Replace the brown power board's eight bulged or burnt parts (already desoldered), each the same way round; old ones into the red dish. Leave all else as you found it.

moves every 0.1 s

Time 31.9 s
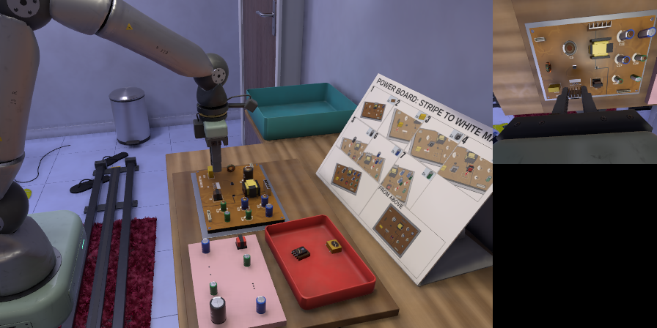C530 R478620462500600500522500402024e411518419

R500513499
R500514500
R500514500
R500511500
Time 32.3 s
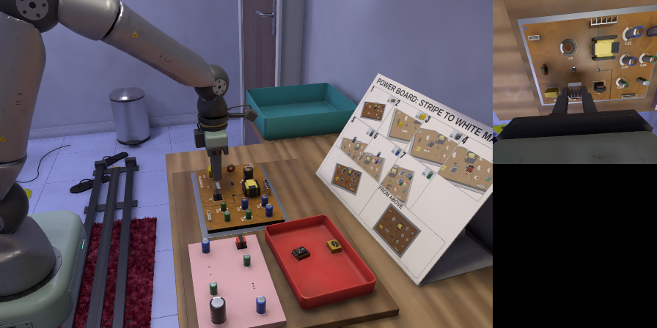C530 R478625462500600500522500402024e414519420

R500507500
R500504500
hold
hold
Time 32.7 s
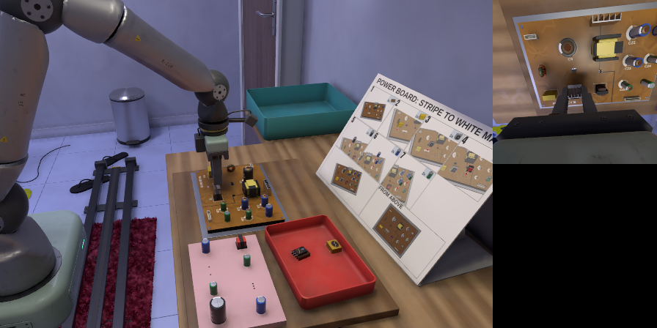C530 R478628462500600500522500402024e415520421

R500500500
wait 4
R500501500
R500503500
R500504500
R500504500
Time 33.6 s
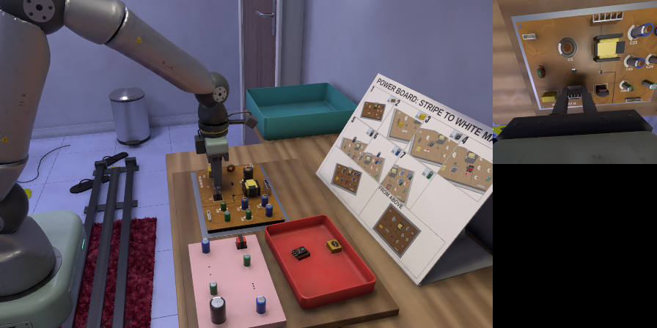C530 R478630462500600500522500402024e415520421

R500504500
R500504500
R500503500
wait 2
R500500500
hold
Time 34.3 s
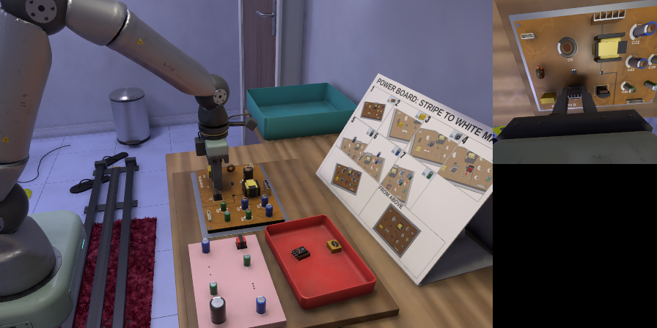C530 R478631462500600500522500402024e416520421

hold
hold
R500500500500500500512
hold
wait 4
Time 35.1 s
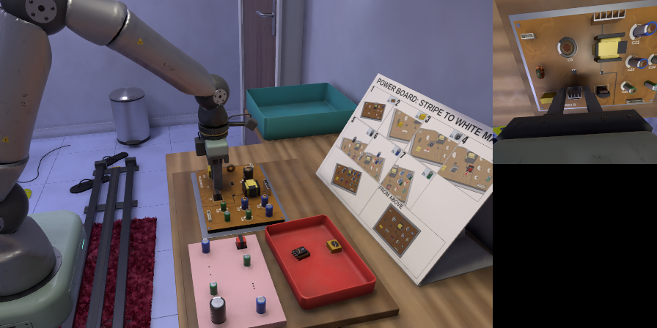C530 R478631462500600500522500402036e416520421

R500498500
R500491500
R500481499
R500470496
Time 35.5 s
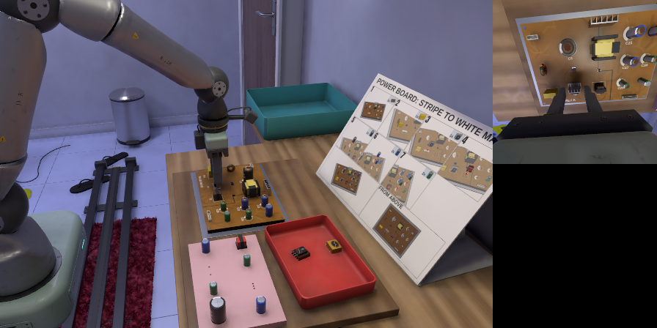C530 R478625462500600500522500402036e414519420

R502468487500501500497
R503479473
R503493467
R502505476
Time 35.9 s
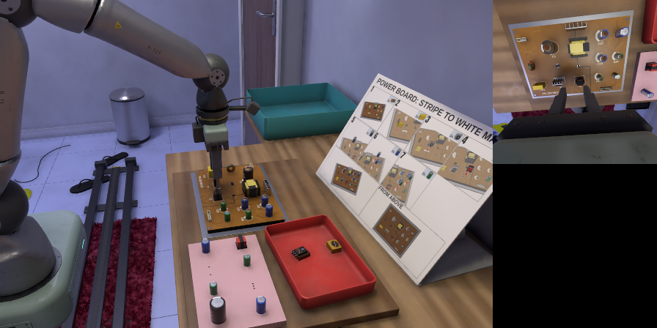C530 R479617451500600500521500402033e408516416

R502509488
R501506496
hold
hold
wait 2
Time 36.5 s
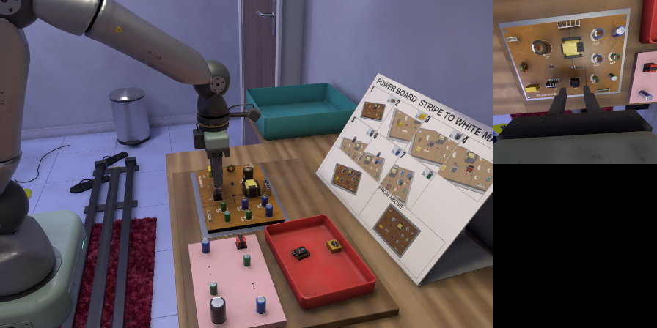C530 R480620449500600500521500402033e408517415

R500506500
R500512500500499500500
R500516500
R500518500
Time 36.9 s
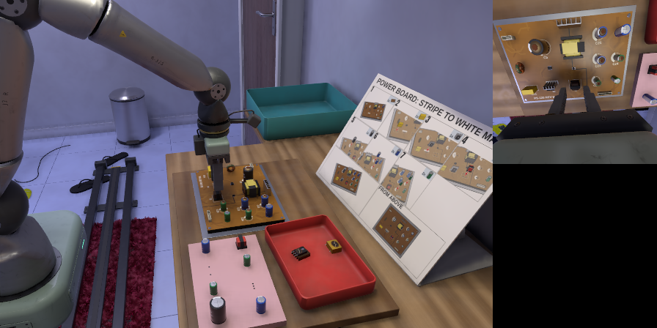C530 R480624449500600500522500402033e411517416

R500517500
R500514500
R500509500
R500505500
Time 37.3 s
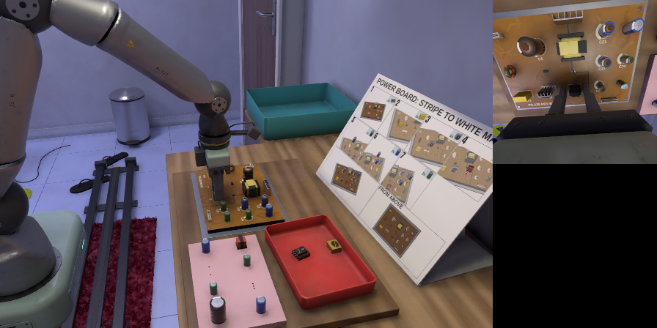C530 R480630449500600500522500402033e414519417

hold
hold
R500500500500500500486
hold
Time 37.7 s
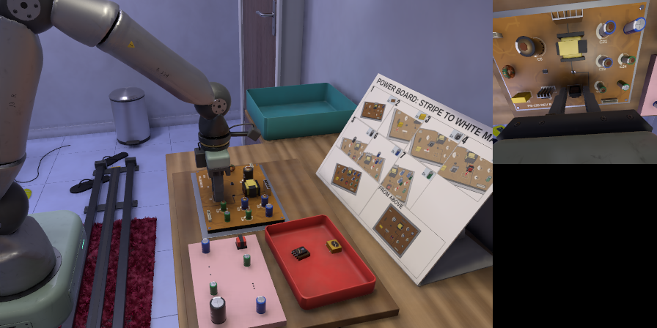C530 R480631449500600500522500402032e414519417

hold
hold
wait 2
R500493500
R500483500
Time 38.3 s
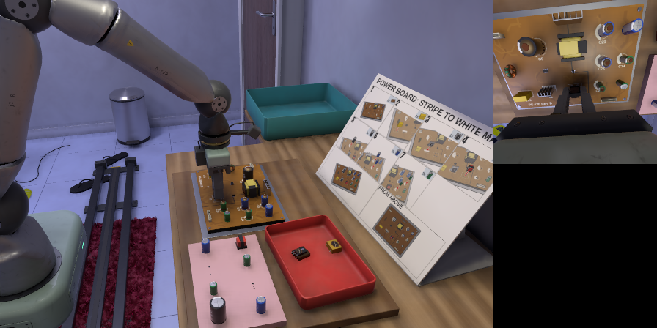C530 R480629449500600500522500402021e413519417

R501471499
R504464495
R512470481
R522481467500499500500
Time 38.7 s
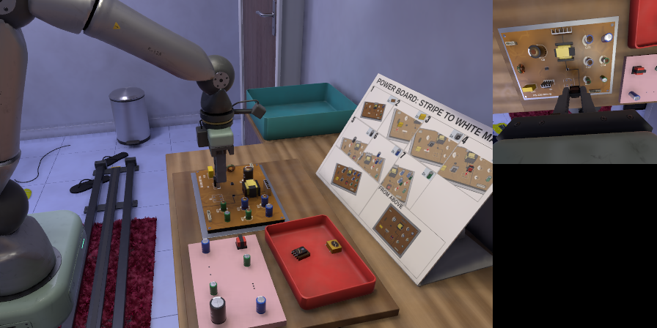C530 R482616445500600500522500402021e408516414

R528492460500498500500
R529500457500498500500
R530503455
R530502455500498500500
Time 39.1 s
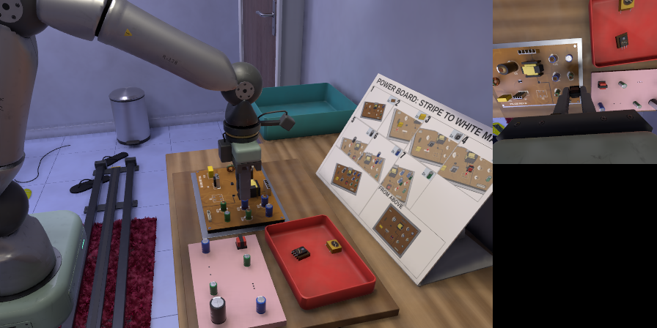C530 R497615424500600500525500403021e414518410

R530503455
R530503455499498500500
R530502456
R530503456500499499500
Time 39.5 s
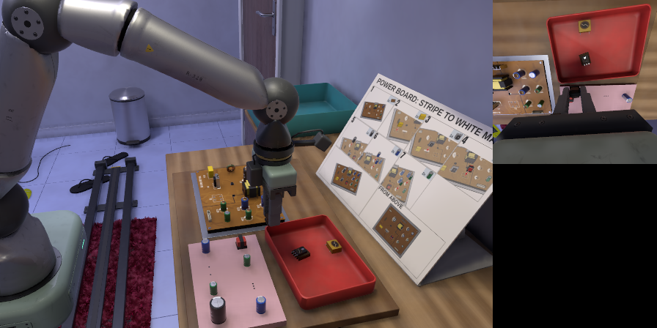C530 R510616404500600500527500404021e425523405

R528508459500498499500
R525513463
R517522475500499500500
R509529487
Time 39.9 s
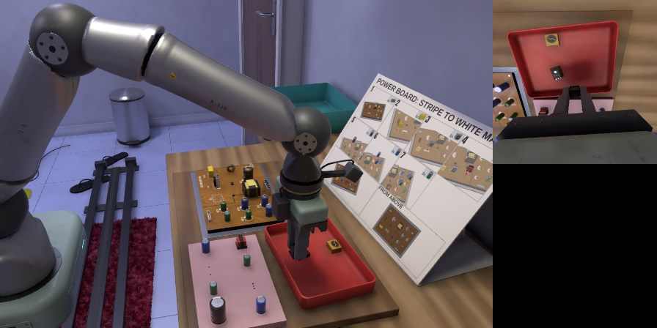C530 R520624390500600500530500404021e436530399

R503526496
R500519499
R500511500
R500506500
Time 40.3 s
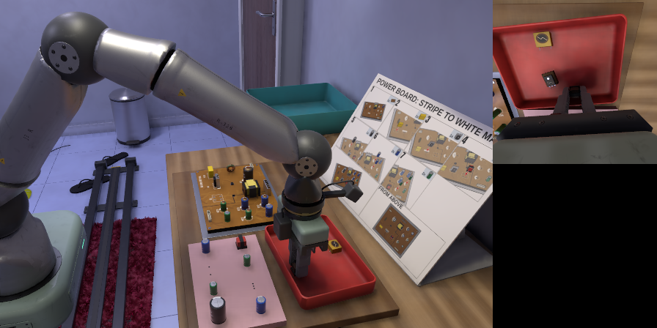C530 R520631389500600500530500404021e439533398

hold
hold
hold
R500500500500500500512
hold
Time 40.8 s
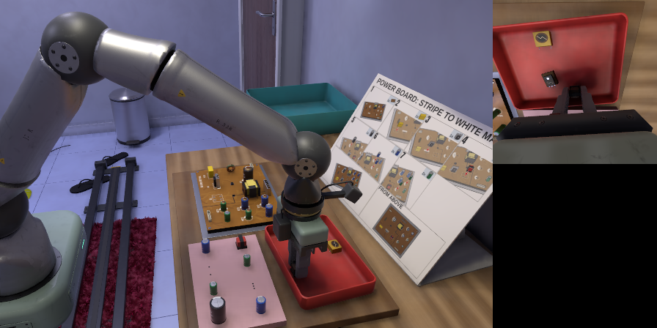C530 R520631389500600500530500404033e439533398

hold
hold
R500499500
R500493500
R500485501
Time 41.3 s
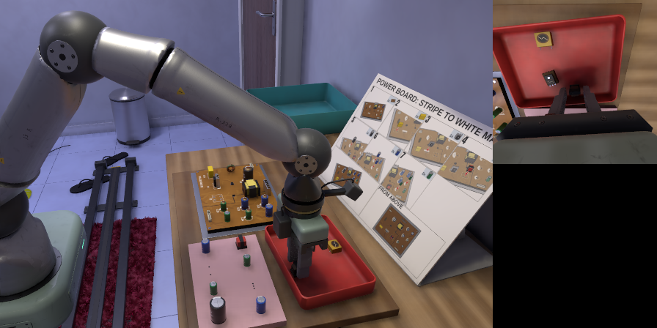C530 R520629389500600500530500404033e439533398

R499475501
R496467503
R485469511500502500500
R473478519500503500500
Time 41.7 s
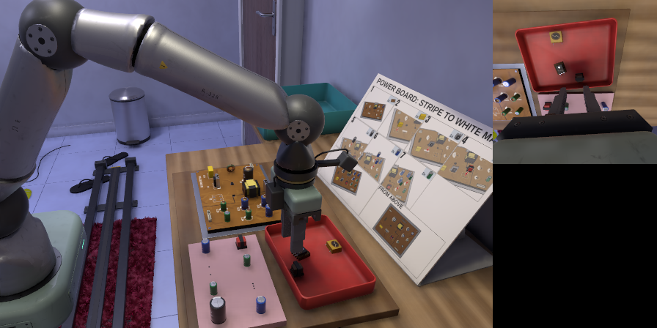C530 R515616393500600500528500404033e432528400

R464489525500503500500
R460497527500503500500
R462502526500504501500
R467505522500503501500
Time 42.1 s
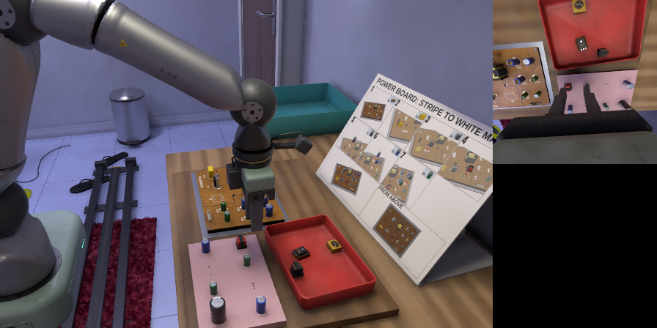C530 R499615404500600500523500403033e417520404

R479510515500502500500
R490511507
R497509502
R499504501
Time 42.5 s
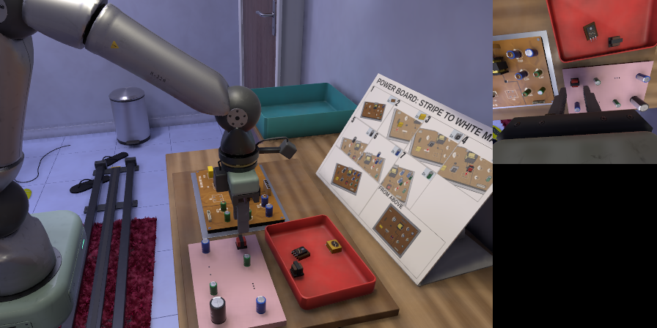C530 R494619407501600500521500402033e414518405

R500502500
hold
hold
hold
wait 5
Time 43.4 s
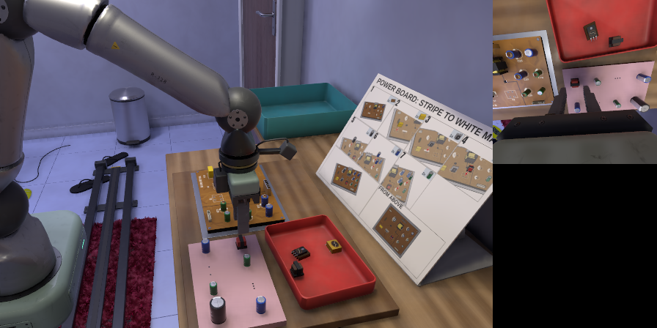C530 R494620407500600500522500402033e414518405

R500505499
R500512499
R500517500500500501500
R500518500
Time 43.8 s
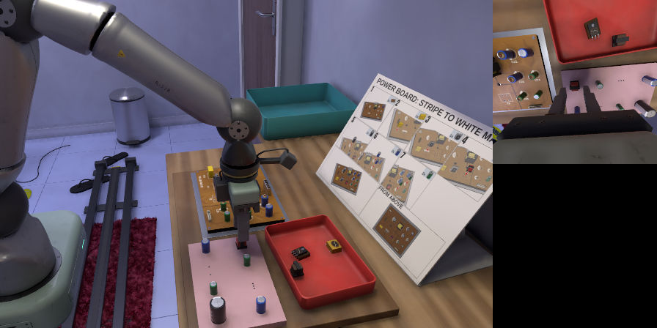C530 R494625407499600500522500402033e417519405

R500517500
R500513500
R500509500
R500505500
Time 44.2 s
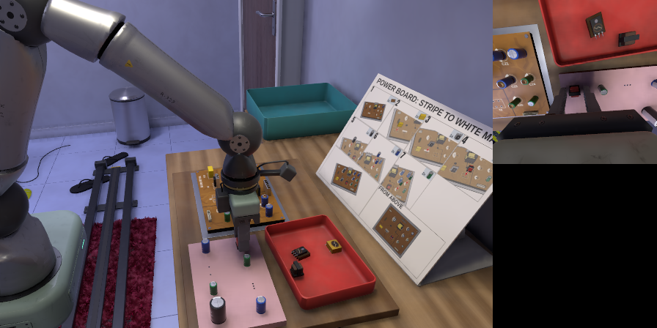C530 R494630407499600500522500402033e420521405

R500502500
hold
R500500500500500500486
hold
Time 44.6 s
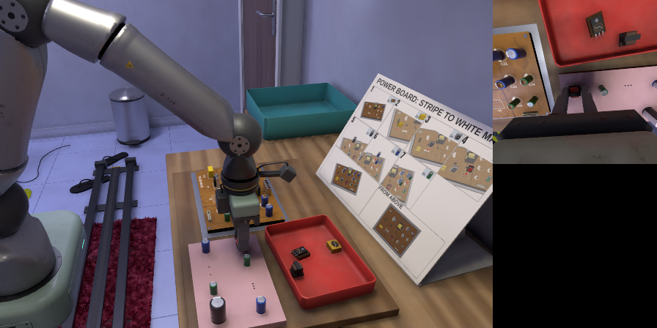C530 R494631407500600500522500402024e420521405

hold
hold
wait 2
R500493500
R500484500
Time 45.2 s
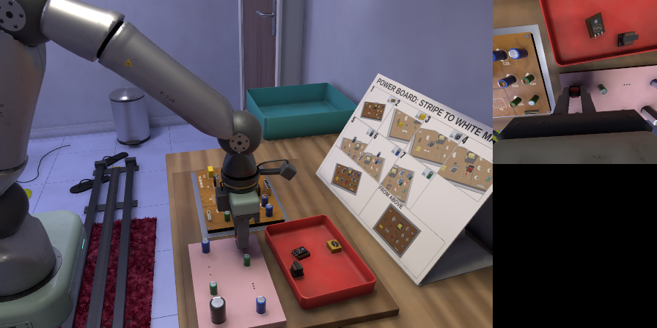C530 R494629407500600500522500402021e419520405

R500472501
R498465505
R493469520
R488479535
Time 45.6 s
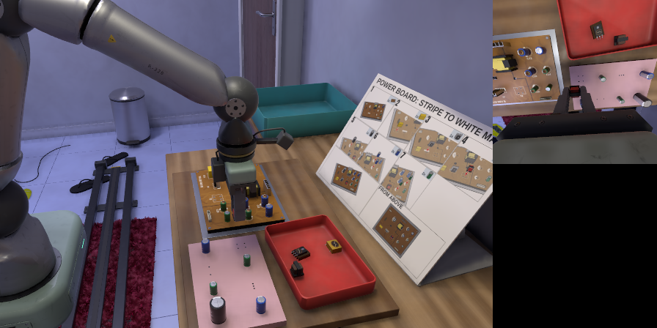C530 R492615413500600500522500402021e412517406

R485489544
R483497548
R483500550
R483501549
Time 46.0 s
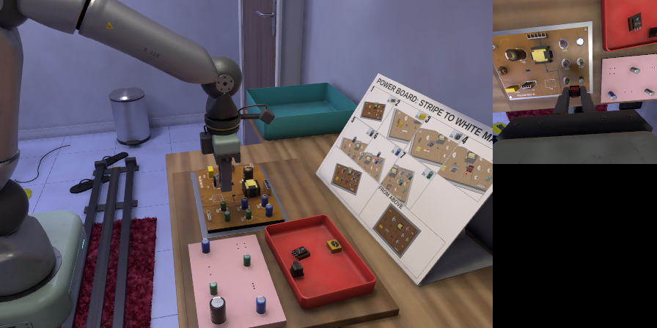C530 R485613435500600500522500402021e407516411

R484505545
R486510539
R491513524
R497514510
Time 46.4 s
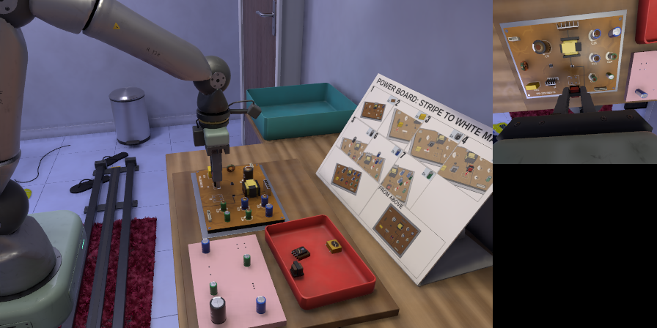C530 R480618448500600500521500402021e407516415

R500509502
hold
hold
hold
hold
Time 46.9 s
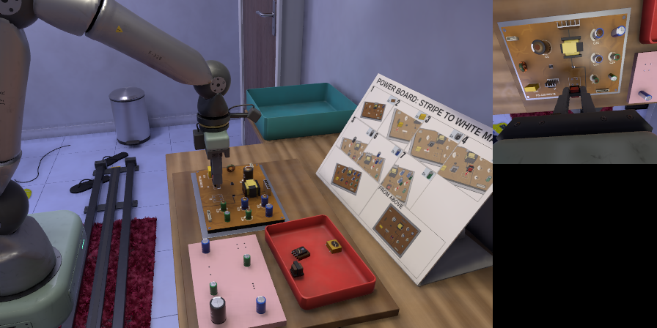C530 R480620449500600500522500402021e408517415

R500504500
R500509500
R500513500
R500515500500500499500
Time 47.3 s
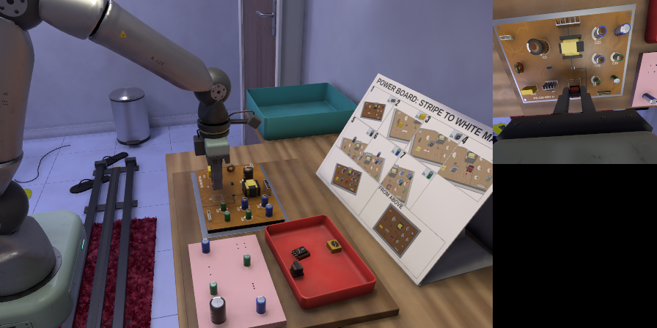C530 R480623449499600500522500402021e410517416

R500514500
R499511500
R500507500
R500504500
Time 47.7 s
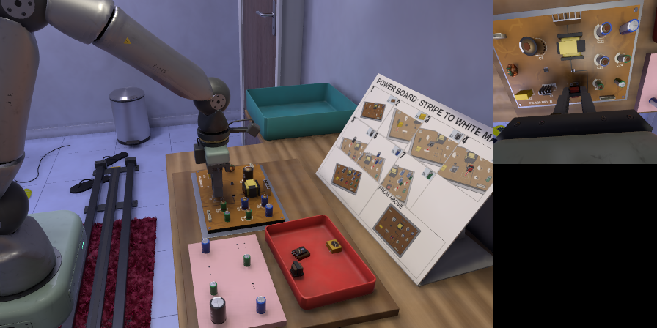C530 R479628449500600500522500402021e412518416

hold
hold
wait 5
R500501500
R500502501
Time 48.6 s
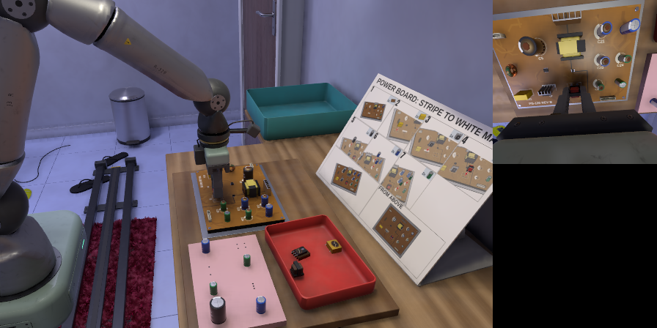C530 R479629449500600500522500402021e412518416

R500504501
R500504500
R500504499
R500504500
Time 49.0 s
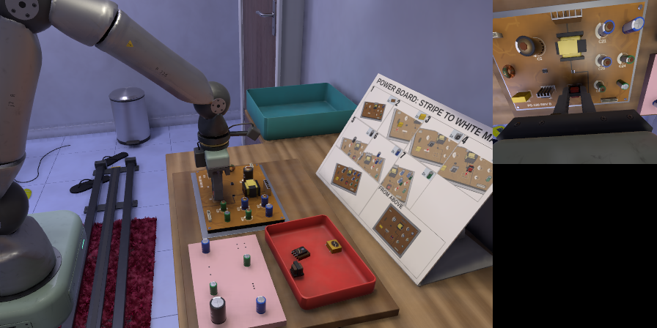C530 R479631449500600500522500402021e413519417

hold
R500501500
hold
hold
R500501500500500500512
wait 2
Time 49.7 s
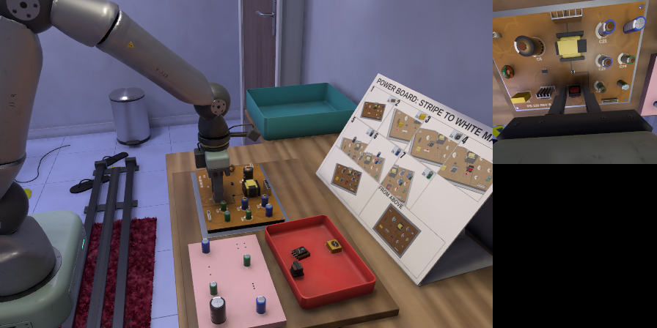C530 R480631449500600500522500402033e414519417

hold
R500496500
R500489500
R502478502
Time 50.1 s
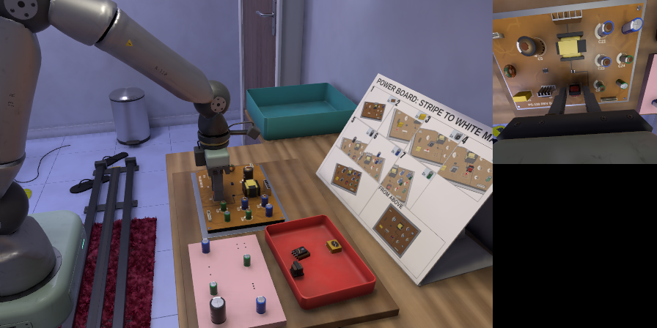C530 R480630449500600500522500402033e413518416

R504468505
R513469513500500501503
R525479525
R532492533
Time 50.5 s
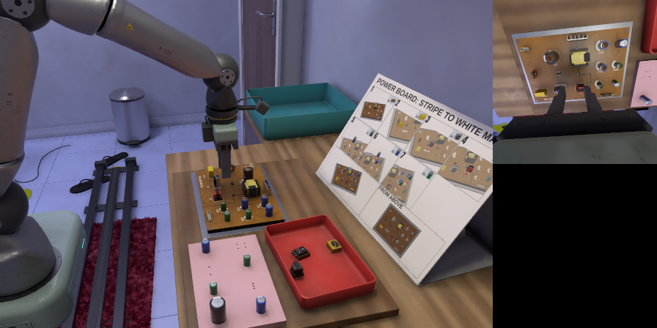C530 R486617455500600500521500402036e413519418

R533500534
R527506527
R516510516
R507508507
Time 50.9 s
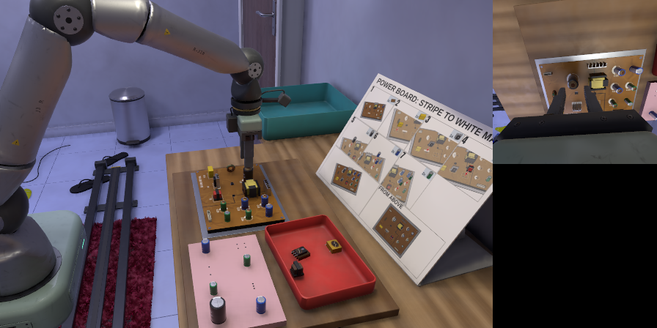C530 R496618466499600500521500402036e425526424

R502504502
hold
R500500500
hold
hold
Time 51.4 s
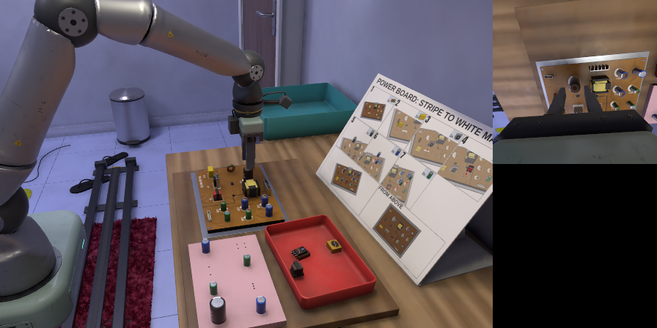C530 R497620467500600500522500402036e426526425

R500506500
R500512500500500499500
R501516500
R501518501
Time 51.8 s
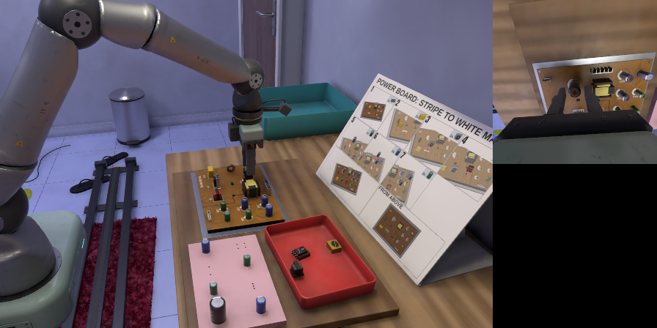C530 R498625467500600500522500402036e427527425

R500517500
R499513500
R500509500
R500506500
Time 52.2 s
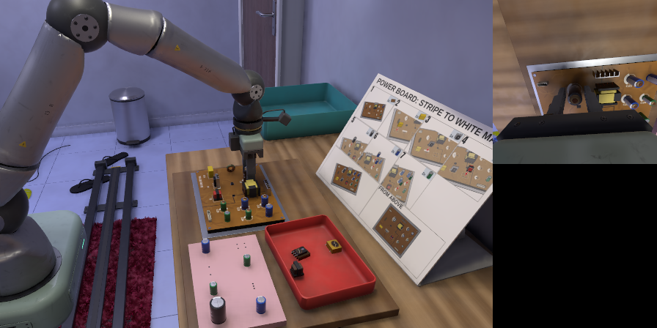C530 R498630467500600500522500402036e429528426

hold
hold
R500500500500500500488
hold
